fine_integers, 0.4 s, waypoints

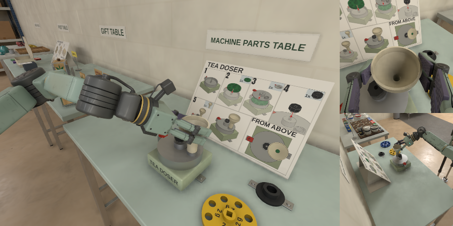R 761 -222 171, 80 -33 -50, -38 -92 -1, 78. Camera 453 -448 425, 61 63 -49, 71 -70 -1
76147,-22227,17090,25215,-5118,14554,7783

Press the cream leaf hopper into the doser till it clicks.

76128,-22329,16688,25376,-5117,14151,6718
